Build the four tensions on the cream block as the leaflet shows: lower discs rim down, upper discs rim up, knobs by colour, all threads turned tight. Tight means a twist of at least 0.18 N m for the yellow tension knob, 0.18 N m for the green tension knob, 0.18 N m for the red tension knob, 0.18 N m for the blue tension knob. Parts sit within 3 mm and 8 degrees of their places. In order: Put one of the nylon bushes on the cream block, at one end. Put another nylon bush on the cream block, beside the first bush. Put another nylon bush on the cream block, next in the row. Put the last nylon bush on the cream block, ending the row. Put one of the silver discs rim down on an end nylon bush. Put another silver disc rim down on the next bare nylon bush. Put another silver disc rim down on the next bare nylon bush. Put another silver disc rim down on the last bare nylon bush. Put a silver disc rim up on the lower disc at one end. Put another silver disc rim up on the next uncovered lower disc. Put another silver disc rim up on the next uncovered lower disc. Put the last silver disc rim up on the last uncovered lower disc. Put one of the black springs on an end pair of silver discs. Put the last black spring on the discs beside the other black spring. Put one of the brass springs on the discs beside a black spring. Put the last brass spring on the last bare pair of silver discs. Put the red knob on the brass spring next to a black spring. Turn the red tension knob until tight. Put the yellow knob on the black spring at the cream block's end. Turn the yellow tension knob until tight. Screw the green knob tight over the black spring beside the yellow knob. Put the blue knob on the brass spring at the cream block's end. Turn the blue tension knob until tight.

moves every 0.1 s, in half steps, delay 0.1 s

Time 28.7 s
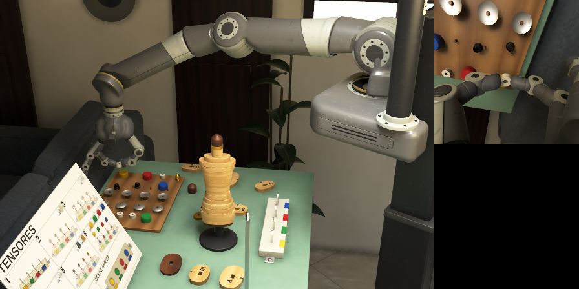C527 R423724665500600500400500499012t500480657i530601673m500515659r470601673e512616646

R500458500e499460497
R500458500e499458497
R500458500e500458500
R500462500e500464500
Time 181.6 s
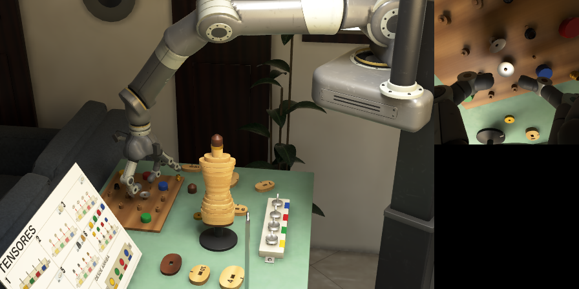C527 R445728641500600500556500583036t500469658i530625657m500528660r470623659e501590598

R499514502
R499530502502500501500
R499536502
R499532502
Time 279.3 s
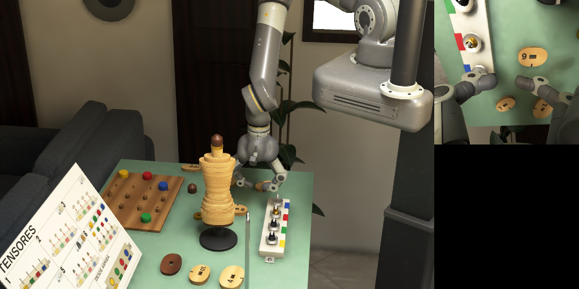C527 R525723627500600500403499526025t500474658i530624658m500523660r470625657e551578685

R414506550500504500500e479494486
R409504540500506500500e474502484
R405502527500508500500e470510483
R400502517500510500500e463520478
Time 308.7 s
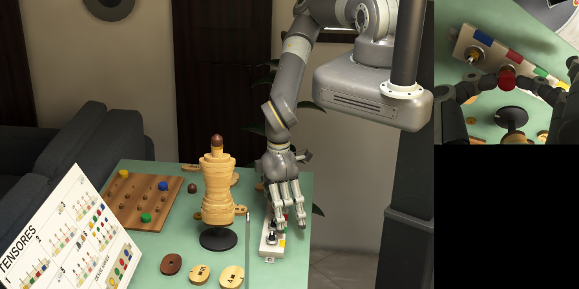C527 R540728611500600500532500405025t500475657i530601674m500523660r470599675e571613693

Rm500494498r500498501
R498500499500496500500t500501499i500499500m500498499r500501500
R500500500500488500500t500499500i500502499m500501500
R500500500500456500500t500498500m500502500e478482496
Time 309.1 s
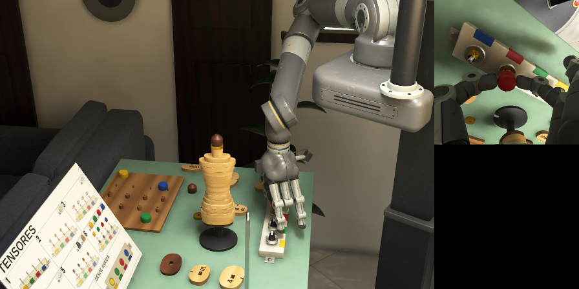C527 R540728611500600500535500406025t500475657i530598675m500524660r470598675e571613693

R498500499500418500500t500498500m500502500
R500500500500398500500e447454487
R500498500500392500500e448452485
R500498500500392500500
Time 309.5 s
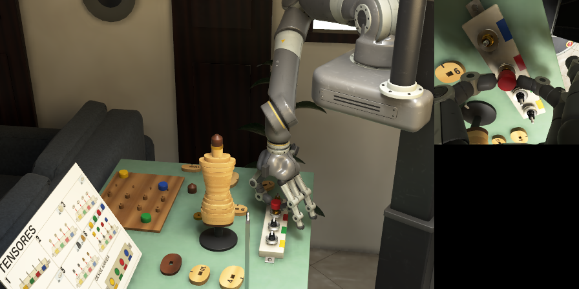C527 R539728611500600500584500445029t500473657i530600674m500526660r470598675e562606691

R500500500500394500500e444452478
R500500500500394500500
R502500501500392500500i500508495r500509495e443450469
R500498500500392500500
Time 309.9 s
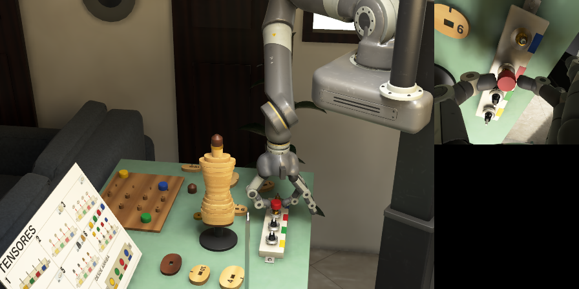C527 R539728611499600500597500525030t500473657i530600674m500526660r470599675e549595686

R500500500500394500500e443452458
R500500500500426500500r500503498
R500498500499470497500i500502499r500502499
Ri500502499
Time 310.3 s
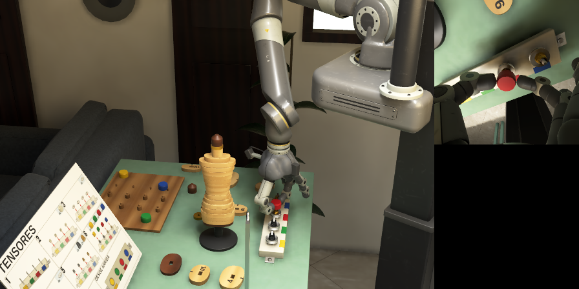C527 R539728611499600500562500579030t500472657i530608669m500526660r470607670e538586678

R502500501500502500500
R500500500
Ri500513490m500498500r500514489
R500500500500504500500t500502499i500514489m500496498r500515488
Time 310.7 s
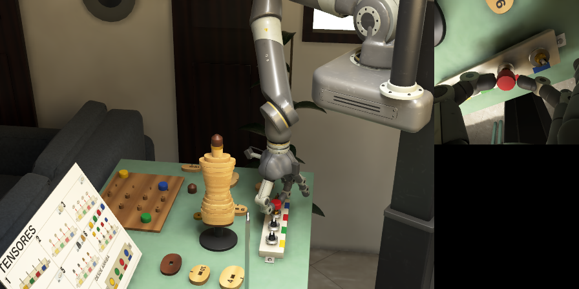C527 R539728611500600500562500579030t500472658i530610668m500526660r470609669e537585677

R500500500500510500500t500507498i500508495m500489495r500509493
R500500500500542500500t500511495i500495504m500483491r500495504e528524523
R500500500500582500500t500511495i500492506m500483491r500492506
R501500503500604500500t500510496i500492506m500484493r500492506e560548545
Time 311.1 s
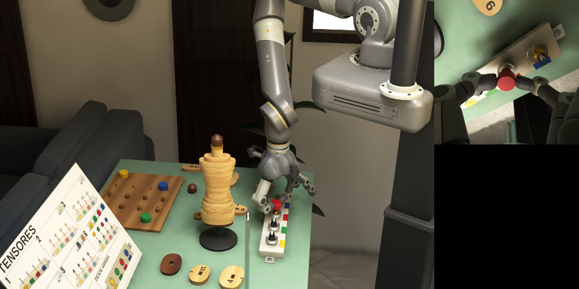C527 R539728611500600500579500561024t500475657i530618663m500522659r470617663e540588679

R499500502500608500500i500492505m500485493r500492505
R500498500500608500500t500508497i500492505m500487494r500492505e564552534
R500500500500606500500t500507497i500492505m500488495r500492505
R500500500500608500500t500506498i500492505m500490496r500492505e556548522
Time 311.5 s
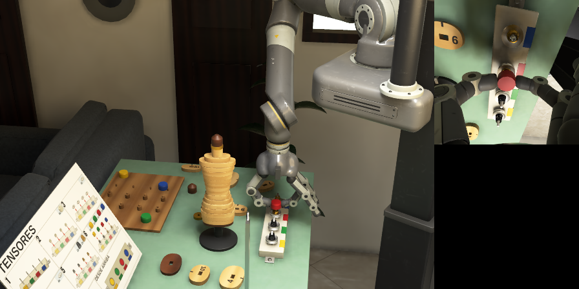C527 R539728611500600499599500483023t500475657i530608669m500522659r470608669e553598688

R499500502500608500500t500505498i500492505m500492496r500492505e556550516
R499500502500606500500t500504499i500491504m500493497r500491504e557548514
R500500500500604500500t500503499i500494503m500493497r500493503e555548511
R500500500500574500500i500495502m500493497r500495502
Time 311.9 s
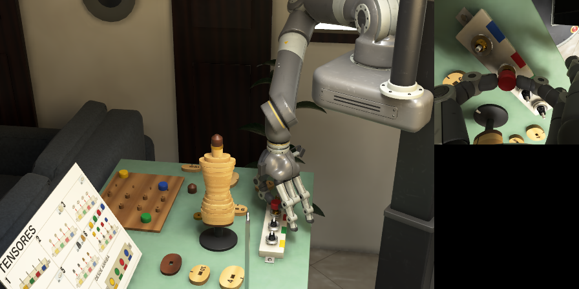C527 R539728611500600499554500416024t500475657i530598675m500523660r470598675e566609692

R500500500500532500500
Ri500498501
hold
hold
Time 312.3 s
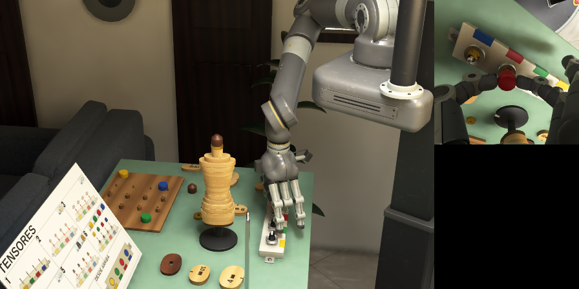C527 R539728611500600500532500405024t500475657i530595676m500523660r470595676e571614693

R499500502500496500500t500501500m500496499
R499500502500490500500t500499500i500501500m500500501
R500500500500464500500t500498500m500501500e482484498
R500500500500426500500m500501500e464470493
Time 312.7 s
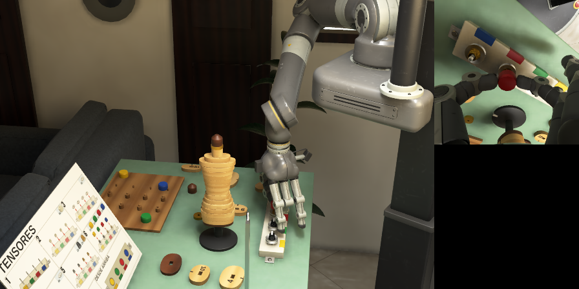C527 R539728611499600500539500408026t500474657i530595676m500524660r470595676e571613693

R500500500500402500500m500501499e451458489
R500500500500394500500e446454485
R500500500500392500500
R502500501500392500500e442450477
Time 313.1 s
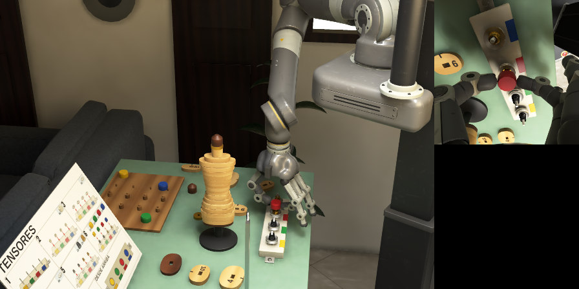C527 R539728611500600500591500460029t500473657i530596676m500525660r470595676e561605691

R500498500500392500500e444450473
R500500500500392500500e443454469
R500500500500394500500
R501500498500394500500e441454457
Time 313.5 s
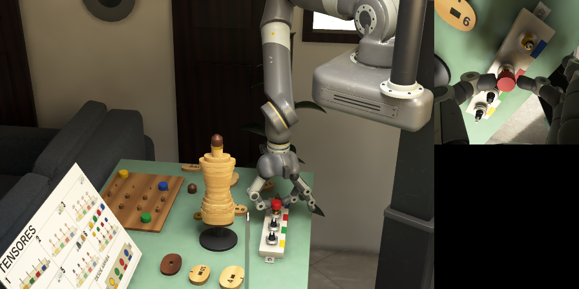C527 R539728611499600500591501541029t500473657i530596676m500525660r470595676e547594685

R503498499501418498500
R502498501501462498500
hold
R500500500498500499500
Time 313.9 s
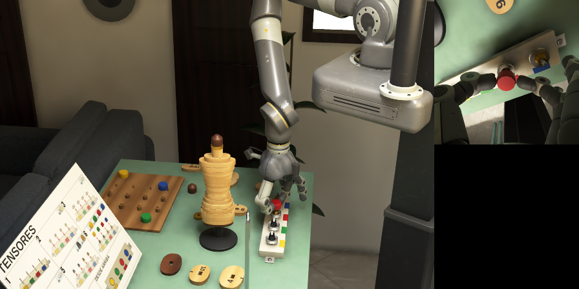C527 R539728611500600500562500579029t500473657i530596676m500525660r470595676e537586677

R500500500
hold
R499500502500504500500t500502500i500529481m500499500r500530481
R499500502500510500500t500506498i500525484m500492497r500526484
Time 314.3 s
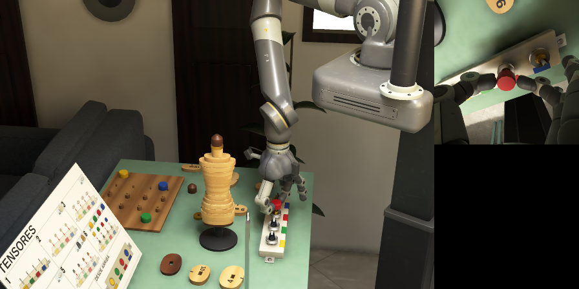C527 R539728611500600500562500579029t500473657i530596676m500525660r470595676e537586677

R500500500500534500500t500510496i500514491m500485493r500515491e523520519
R502500501500574500500t500513494m500481490r500495503
R502500501500600500500t500509496i500495504m500486494e560548545
R502498501500608500500t500510496i500498502r500492505
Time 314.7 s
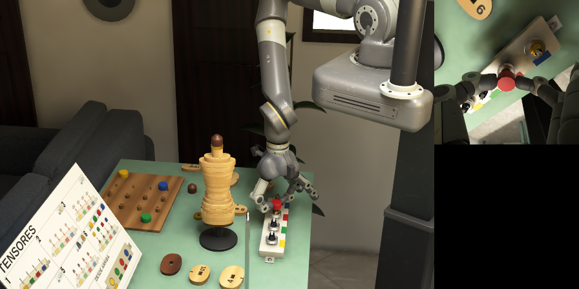C527 R539728611500600500588500548023t500475657i530611668m500522658r470614665e542590681

R500498500500608500500t500509497i500499501m500488495r500492505e566550536
R500500500502608501500t500508497i500498501m500489495r500492505
R500500500502606501500t500507497m500490496r500492505e556552522
R500500500500604500500t500505498i500498501m500492497r500492505
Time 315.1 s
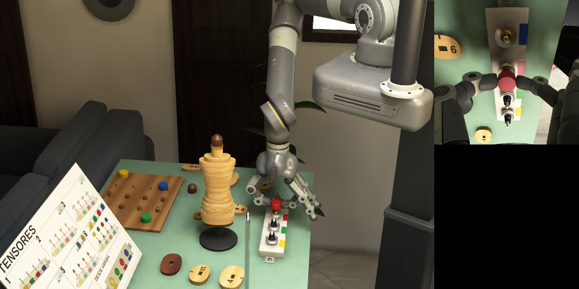C527 R539728611500600500594500467023t500476657i530608670m500522659r470605671e556601689

R500498500500602500500t500504498m500493497r500492504e556546516
R500500500500602500500m500494497
R500500500500586500500e543540505
R500500500500546500500t500503499r500498501
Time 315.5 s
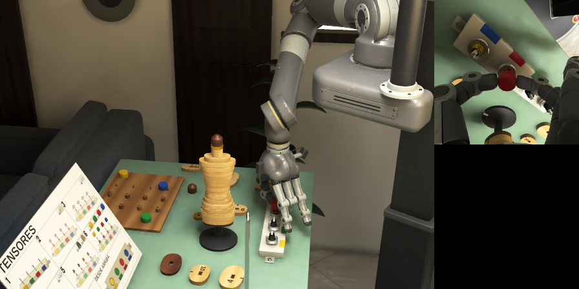C527 R539728611500600499544499410024t500475657i530603673m500523660r470596676e569611693

Rm500493497
Rt500504499m500492497
Rt500504498r500499500
R500500500500498500500t500503499i500503498m500495498
R500500500500492500500t500501500i500501500m500499500r500501500
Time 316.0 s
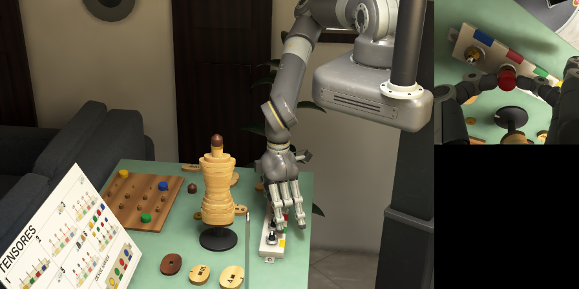C527 R539728611500600499533500405024t500475657i530603673m500523660r470595676e572614693

R499500502500474500500t500499500m500501500r500501500
R500500500500438500500t500498500m500502500e468472495
R500500500500408500500e453462489
R500500500500398500500i500498501
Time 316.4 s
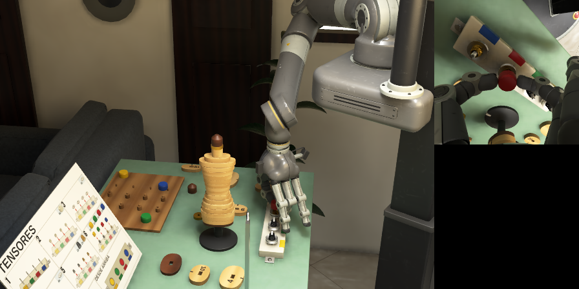C527 R539728611500600500555500416027t500474658i530603673m500525660r470596676e568611692

R500498500500396500500t500499500i500501500r500503498e445454482
R500498500500394500500i500503498
R500500500500394500500m500499500e447456477
R500500500500394500500i500501500
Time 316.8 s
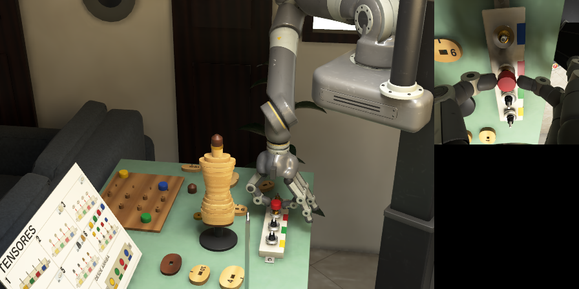C527 R539728611500600500598500482029t500473658i530604673m500526660r470597675e555600689

R500500500498392499500i500502499r500503499
R500500500498392499500e442450460
R500498500500404500500
R503498499500444500500
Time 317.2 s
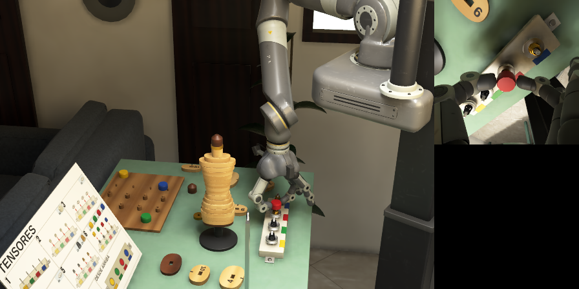C527 R539729611500600500579500561029t500473658i530607671m500525660r470601674e542590681

hold
R500500500
hold
Ri500518486r500523483
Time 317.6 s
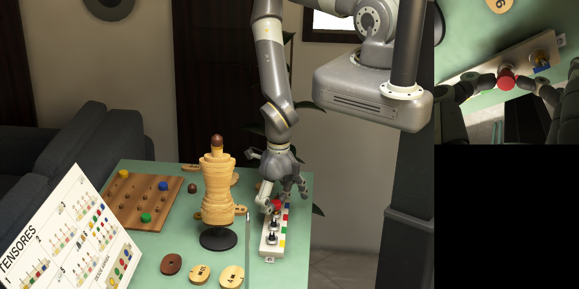C527 R539728611500600500562500578029t500472658i530607671m500525660r470601673e538586678

R499500502500506500500t500504498i500516487m500495498r500521485
R499500502500520500500t500508497i500511492m500488495r500512492e516510514
R500500500500558500500t500513494i500498501m500481490r500496503
R500500500500592500500i500492506m500482491e555544543
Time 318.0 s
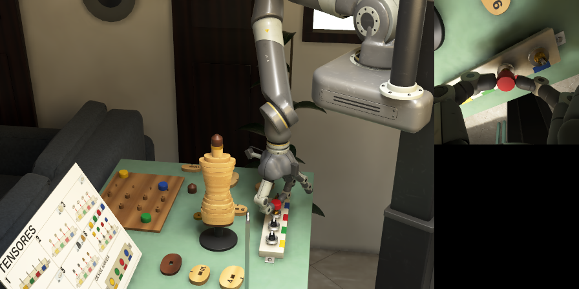C527 R539728611500600500567500574025t500474657i530621660m500523659r470620661e539587679

R500500500500606500500t500511495m500483492r500492506
R499498502500608500500t500510496i500492506m500485494r500492505e564550536
R500498500500608500500t500508497i500492505m500487495r500492505
R500498500500606500500t500507497i500492505m500488495r500492505e561548526
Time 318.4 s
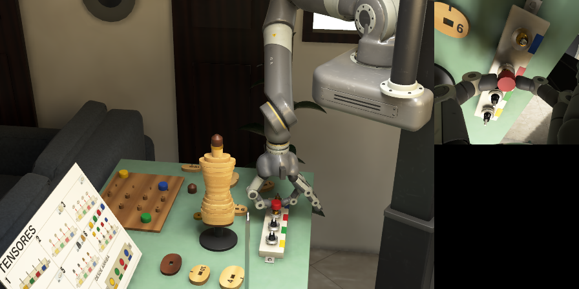C527 R539729611501600500600500506023t500475657i530613666m500522659r470610668e552598687

R499500502500604500500t500506497i500492505m500489495r500492505
R499500502502604501500t500504498i500492505m500492497r500492504e555546518
R499500502502604501500i500492504m500493497r500492504
R499500502500596500500t500503499m500494498e550544508
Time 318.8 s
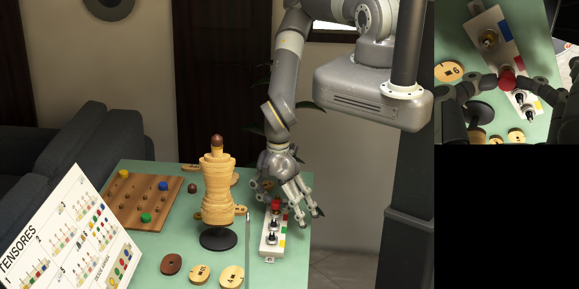C527 R539728611500600500572499431024t500475657i530604672m500523660r470601673e565608692

R499500502500562500500r500496502
Ri500496502m500493497
Rm500492497
hold
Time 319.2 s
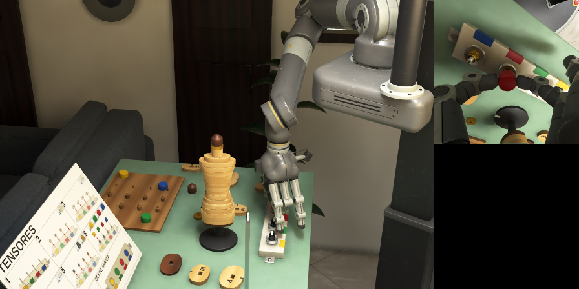C527 R539728611500600500532500405025t500475658i530597675m500524660r470595676e572614693

Rt500502499i500499500m500494498
R499500502500494500500t500501499i500501499m500497499
R499500502500484500500t500499500m500501500
R499500502500452500500t500498500m500502500e476480496
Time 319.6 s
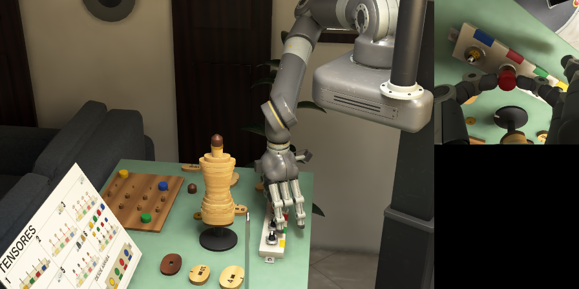C527 R539728611500600500534500406025t500475658i530594676m500524660r470595676e572614693

R500500500500416500500
R500502500500398500500e450456491
R500500500500396500500
R500498500500396500500e445452482
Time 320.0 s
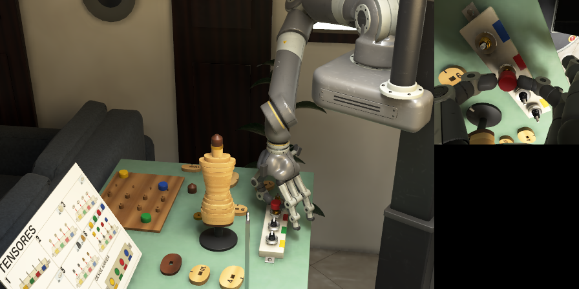C527 R539729611500600500578500438029t500474658i530596676m500526660r470595676e564607692

R501500498500394500500t500499500i500506498m500499500r500506497
R501500498498392499500e444450473
R500500500498392499500
R500500500500392500500r500502499e443454464
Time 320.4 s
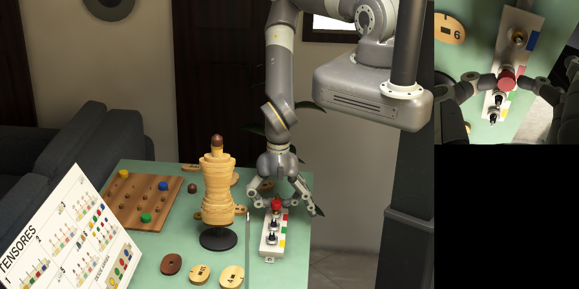C527 R539728611500600500599500515029t500473657i530601674m500526660r470598675e551596686

R500498500500394500500
R500498500500426500500
R500498500500472500500
hold
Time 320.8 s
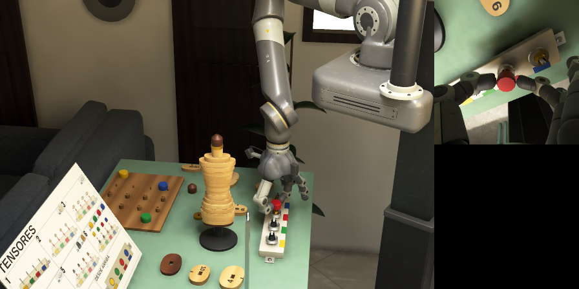C527 R539728611500600500563500577029t500472658i530602673m500525660r470600674e539587678

hold
R500500500500506500500i500514491m500498500r500515491
R500500500500518500500t500502499i500522484m500497499r500524484
R502500501500554500500t500506498i500516489m500491496r500517489e534524529
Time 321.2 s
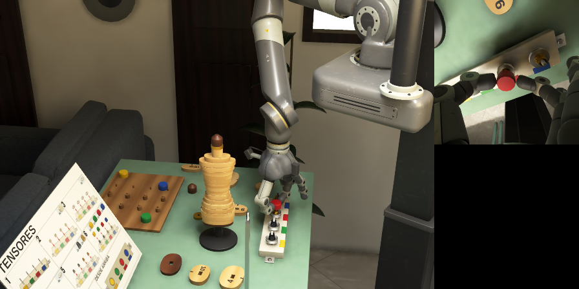C527 R539728611500600500563500577029t500472658i530604672m500525660r470602672e539587678

R502500501500590500500t500510496i500502498m500485493r500501499
R500502500500606500500t500511496i500492506m500484492r500493505e564554542
R500500500500608500500t500511496i500492506m500485493r500492506
R500500500500608500500t500510496i500492505m500486494r500492505e561550531
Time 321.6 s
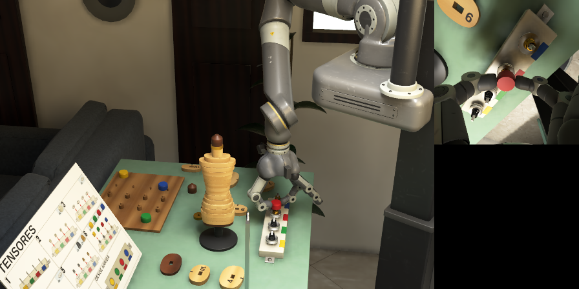C527 R539729611500600500596500528023t500475657i530616664m500522659r470615665e549595685

R500500500500606500500t500508497i500492505m500488495r500492505
R500500500500604500500t500507497i500492505m500489495r500492505e558548521
R500500500500604500500t500505498i500492505m500491496r500492505
R499500502500604500500t500504498i500492504m500492497r500492505e557548512
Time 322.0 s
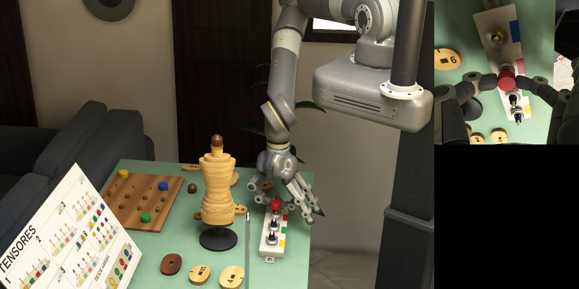C527 R539728611500600499586500449023t500475657i530606671m500522659r470606670e562606691

R499500502502598501500t500503499m500494498
R499500502502566501500i500496502e533532503
R499502502500526500500i500495502
hold
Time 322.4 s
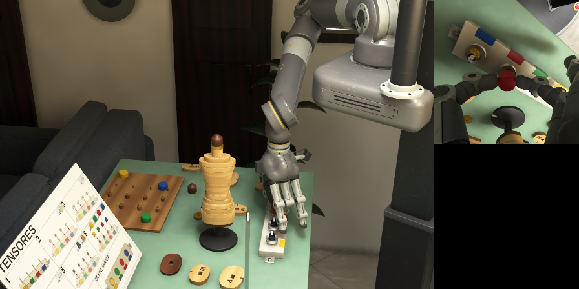C527 R540728611500600500534500406024t500475657i530599675m500523660r470599675e572615693

Rt500502499
R500500500500500500500
hold
hold
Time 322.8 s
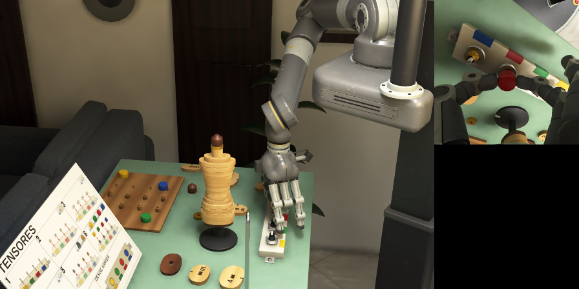C527 R540728611500600500531500405025t500475657i530594676m500523660r470598675e573615693

hold
R500500500
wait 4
R499500502500494500500t500502500m500496499
R499500502500480500500t500501500m500499500
R499502502500446500500t500499500m500501500e474480495
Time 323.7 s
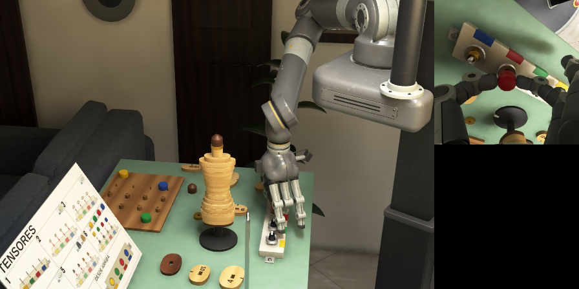C527 R540728611500600500536500407025t500475658i530594676m500523660r470598675e572615693

R499502502500414500500t500498500m500502500
R500500500500400500500e446454489
R500500500500398500500e448456485
R500500500500396500500e447454483
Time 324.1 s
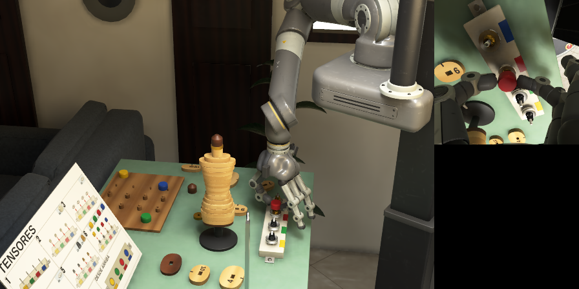C527 R539729611500600500585500447029t500473658i530594676m500526660r470598675e564607692

R500498500500392500500e446454478
R501498498500392500500
R500500500498392499500i500502499r500502499e441448468
R500500500498394499500
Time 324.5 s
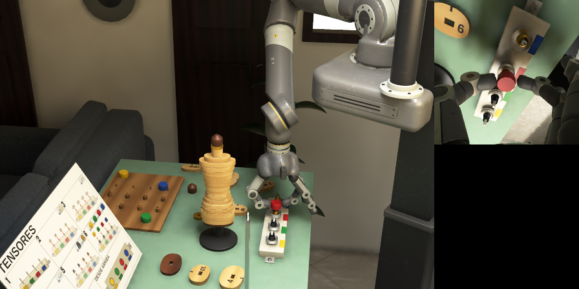C527 R539729611499600500596500527029t500473658i530594676m500526660r470598675e551597687

R500498500500396500500e444454461
R500498500500430500500
R502500501500474500500t500500499
R502500501
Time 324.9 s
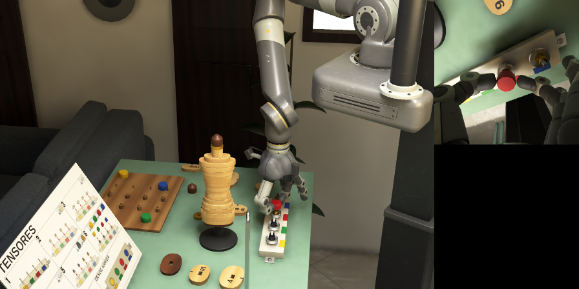C527 R539728611500600500562500578030t500472658i530596675m500526660r470600675e540588679

hold
Rt500500501i500524486m500497500r500518488
R500500500500506500500t500503499i500528482m500495498r500524483
R500500500500512500500t500507498i500518488m500488495r500516489
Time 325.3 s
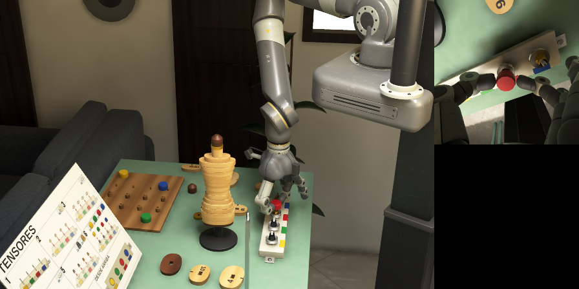C527 R539729611500600500562500578029t500472658i530608670m500525660r470608670e540588679

R500500500500544500500t500511495i500502498m500484491r500499500
R500500500500586500500t500510496i500494504m500486493r500492506e548540537
R500498500500604500500i500496503m500486494r500492506
R500498500500608500500t500508497i500498502m500487494r500492505e563548538
